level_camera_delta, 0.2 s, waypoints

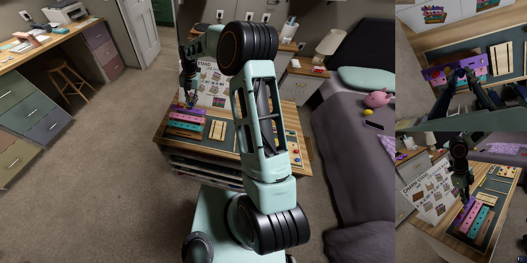R -37 550 577, 1 100 -1, 97 -1 -24, 23. Base. Camera 730, 0 83 56, 100 0 0

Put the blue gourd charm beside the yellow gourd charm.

R496522502501500500477 B500500500
